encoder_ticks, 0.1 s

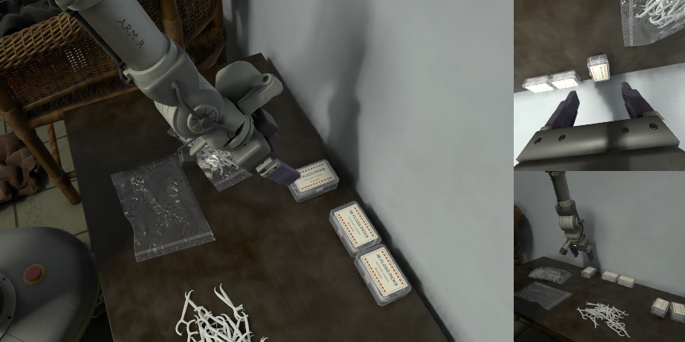R joints -37 77 -1 82 -20 -15 13, 537 397 587, 41 40 -82, -70 71 0, 78. Torso joints 41. Camera 665 4 1156, -22 51 -83, 93 37 -1
1626,2926,2038,2984,1824,1877,2197,78,41

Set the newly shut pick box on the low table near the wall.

done
